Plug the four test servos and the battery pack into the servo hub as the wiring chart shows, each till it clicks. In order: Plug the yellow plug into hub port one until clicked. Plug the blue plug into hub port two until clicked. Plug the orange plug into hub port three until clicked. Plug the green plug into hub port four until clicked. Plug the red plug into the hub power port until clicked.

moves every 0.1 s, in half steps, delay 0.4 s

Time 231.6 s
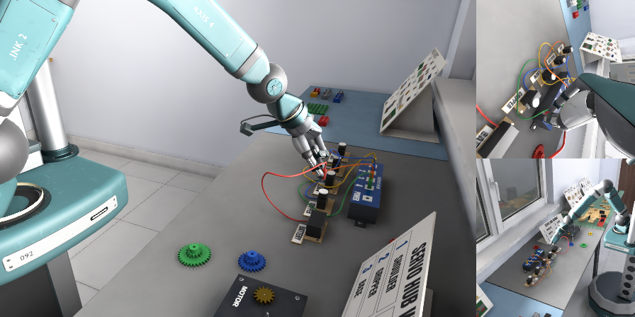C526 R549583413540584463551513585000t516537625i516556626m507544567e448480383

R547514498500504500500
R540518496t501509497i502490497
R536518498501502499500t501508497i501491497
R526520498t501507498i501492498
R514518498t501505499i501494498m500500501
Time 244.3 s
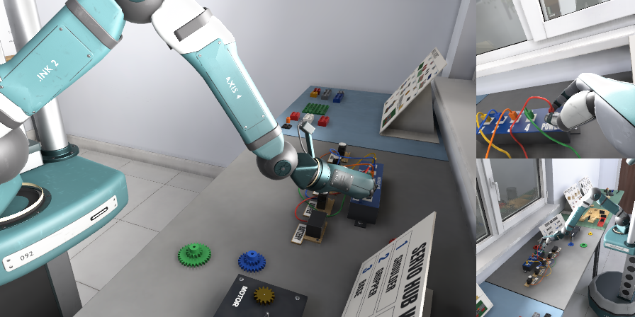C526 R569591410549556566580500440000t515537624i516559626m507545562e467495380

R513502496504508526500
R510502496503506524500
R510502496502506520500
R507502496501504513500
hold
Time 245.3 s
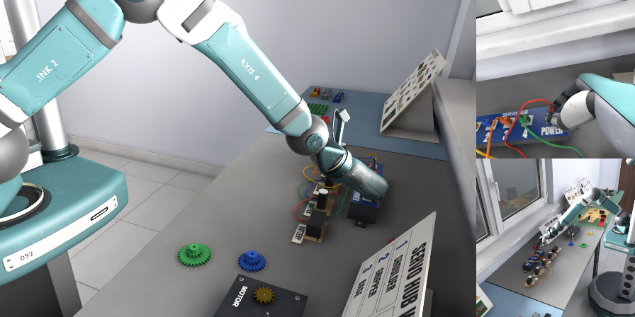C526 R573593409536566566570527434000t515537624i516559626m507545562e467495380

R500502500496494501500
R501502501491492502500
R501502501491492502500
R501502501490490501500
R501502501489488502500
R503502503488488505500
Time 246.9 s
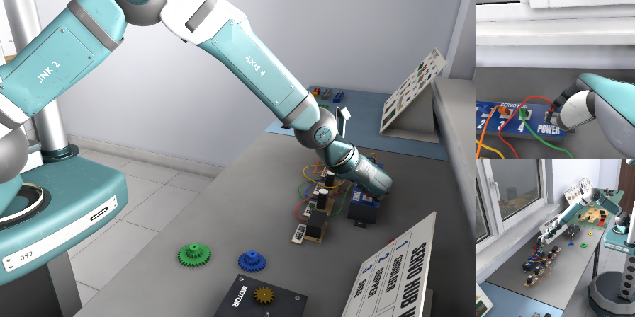C526 R573594409525576560578521441000t516537624i516559626m507545562e468495380

R500502503
hold
hold
R500504500497498503500t500512496i503484494
R501504501494494503500
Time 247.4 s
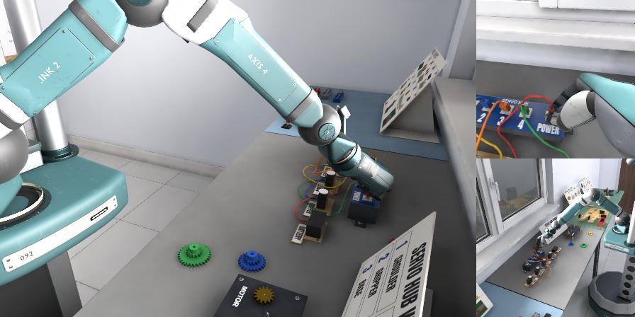C526 R574594410520580557581519445000t516537624i516559626m507545562e468496380

R501504504494492503500
R500506503494494503500t500513496
R499506501497496503500
hold
hold
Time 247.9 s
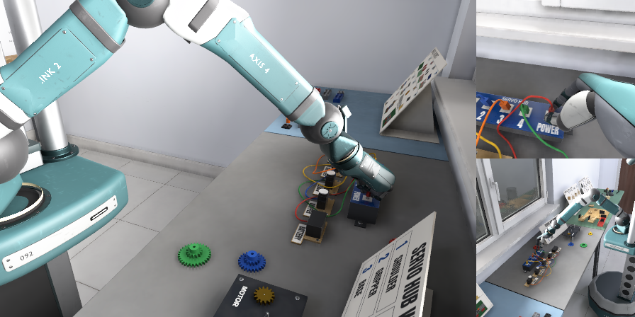C526 R574594410517582555583518447000t516537624i516558626m507545562e468497380

R500506500t500515495i502482493
R500508500t501519493i503479491
R500510500
R499512501i504479491
hold
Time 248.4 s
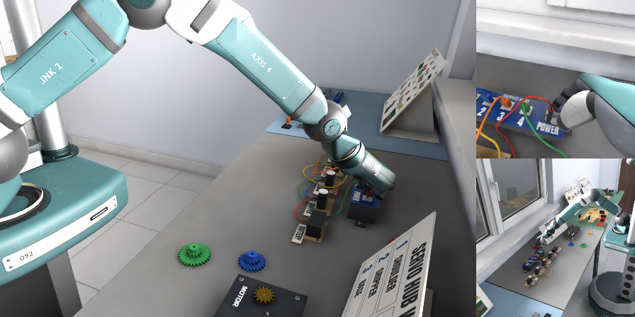C526 R574594410515583554584518448000t516537624i517558626m507545562e469497381

hold
R497512500t501522491i505476489
R497514500t501524489i505474487
R497516500t501525489i505473487
R497518500
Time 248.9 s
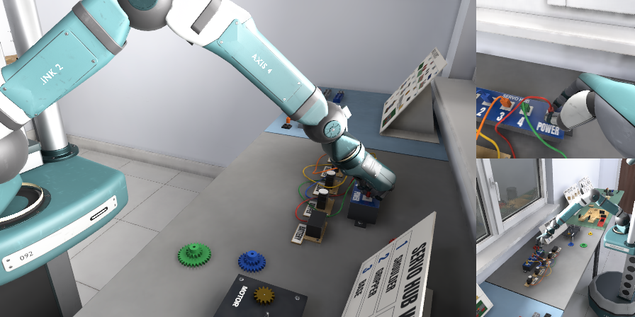C526 R574594410516583554584518448000t516537624i516558625m507545562e469497381

hold
R497516500
hold
hold
R499508501t501519492i503480491
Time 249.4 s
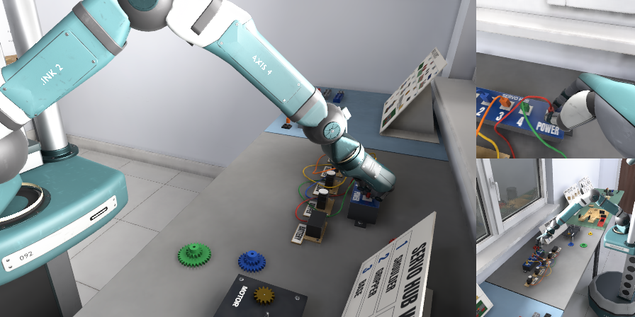C526 R574595410516583554584518448000t516538624i517557625m507545562e469497381

R500502500t500507498i500493498
R500500500t501499500i501501500
R499500499500500500500t501497500i501503500
R500500500497496494500t501496500i501505500
R500498500495492488500
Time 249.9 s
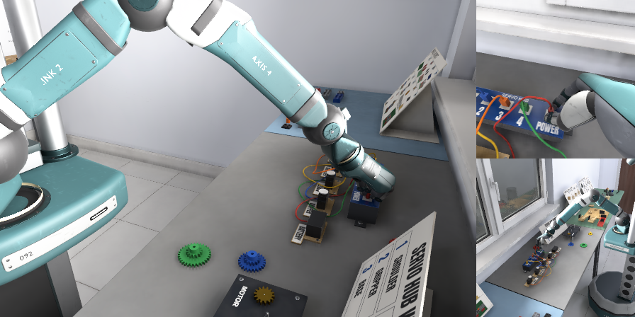C526 R574595410516583554584518448000t515537624i516557625m507545562e469497381

R497494500495492486500
R497494500494492484500t499498500i499501500m500499504
R500494500494492484500m500498507
R500494500495492486500t499498500m499499508
R499496501498496491500i499501500m499500506
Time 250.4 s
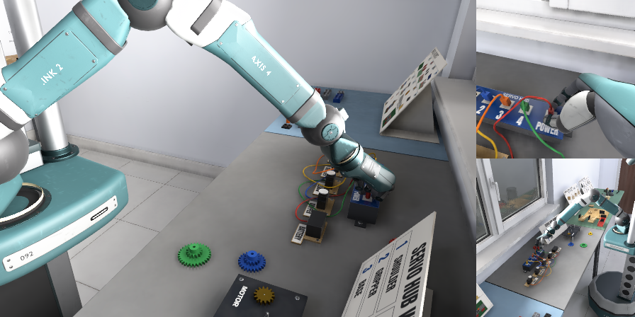C526 R574595410517583553586514451006t516533624i517562625m507545562e469497380

Rm499500505
R500502500
Rm500500502
Rt500505500i500495500m500500502
Rm500500501
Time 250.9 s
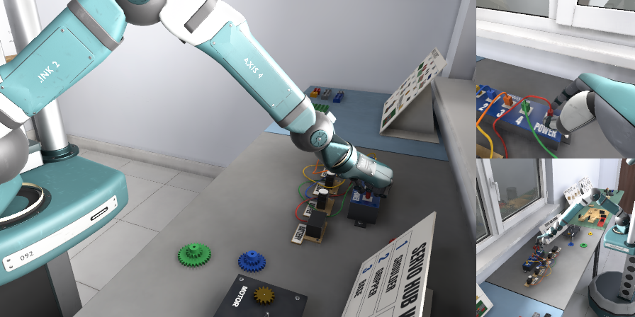C526 R574593410524583550590500456008t515531624i516563625m506544570e467495380

R499500499i500494500
Rt500504500i501494500
Rt500504500i501494500
Rt500503499i501495498
Rt501511496i502488495m500500497
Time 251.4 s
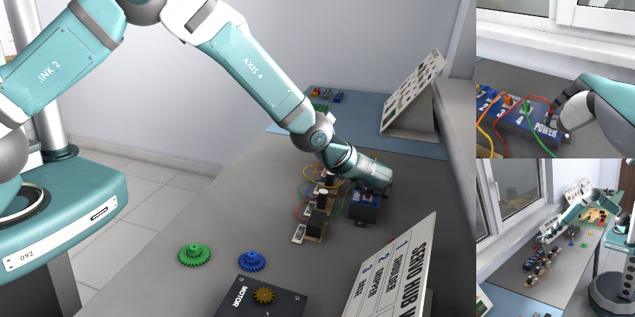C526 R574594410524583551590500456002t515534624i516560626m506543574e467495380

Rt502519492i503481491
Rt502520492i503481491m500500497
Rt502520492i504480492m500500497
Rm500500497
Rm500500497
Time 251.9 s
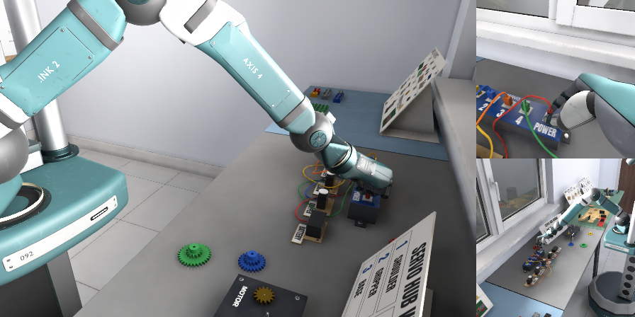C526 R574594409524583550590500456000t515535624i516557626m506543574e467495380

Rm500500497
R497502500t503525489i505475488m500500497
R497506500t503526489i505474487m500500497
R497508500t503527488i505473486m500500497
R497512500m500500497
R497514500
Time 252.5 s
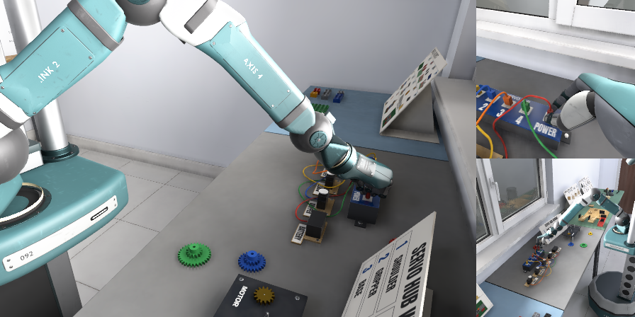C526 R574594409524583551590500456000t515537624i516556626m506544568e467495380

R497516500
Rt504527488m500501499
hold
hold
R500506500
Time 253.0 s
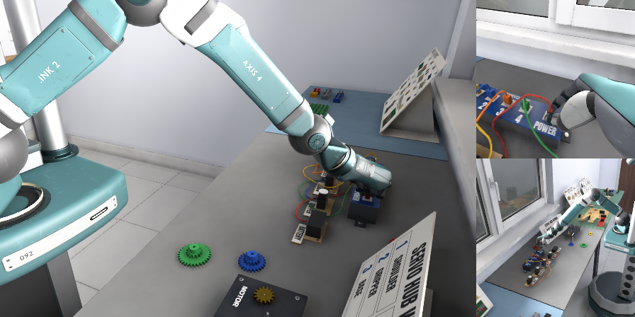C526 R574595409525583551590500456000t515537624i517556625m506544564e468496380

R500500500
R501498501
R501496501
Rt504524490i504476489
R500496500t503517494i502483493m500500499
Rt503512496i502488495
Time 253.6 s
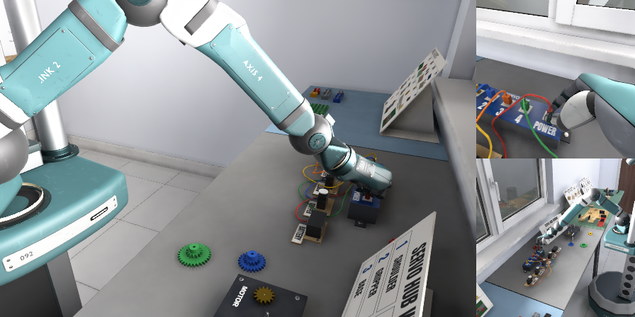C526 R574594409524583551590500456000t516537624i517556625m506545563e468496380

hold
Rt503513496
hold
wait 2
R500496500
R500494500
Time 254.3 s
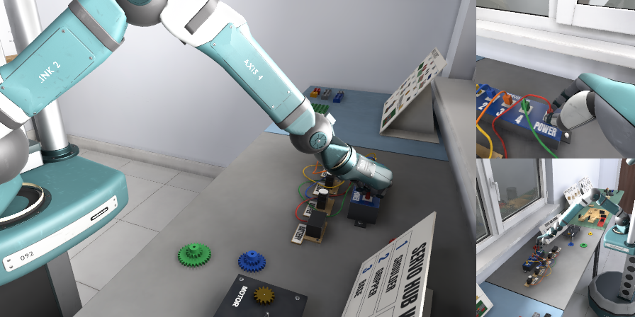C526 R574594409524583550590501456000t515536624i517557625m506545562e468496380

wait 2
R499498499
R497502500
R497506500
R497508500
R499510499
R499512499t503516494i502484494m500500501
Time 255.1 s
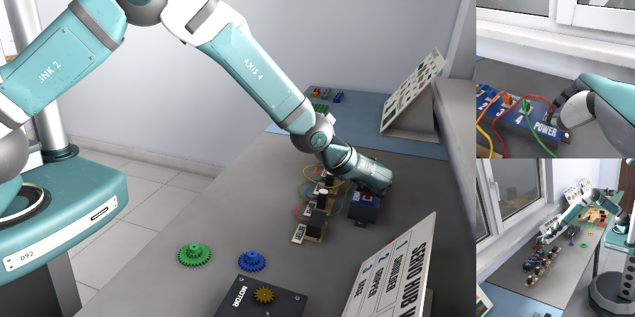C526 R574594409524583550590501456000t515536624i517557625m506545562e468496380

Rt502519493i502482493
Rt503521491i503479491
Rt502524490i504476489
Rt503526489i505474488
Rt502521492i504479491
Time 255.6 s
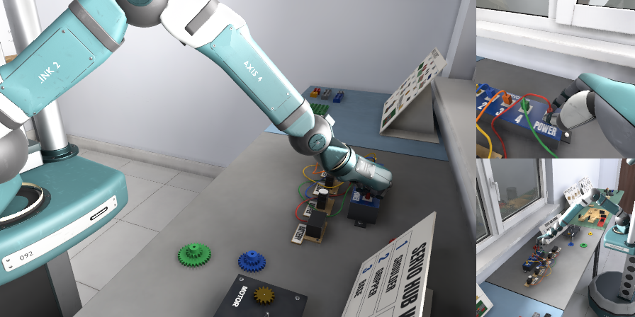C526 R574595409525583551590500456000t517537624i517557625m506545562e468496380

R499504499t501507498i501493498
R500498500t500499500i500501500
R500498500t500497500i499503500
R499496499t500495500i499505500
R497490494t500483499i499518499m500498503
R495484488t499484500m500499504
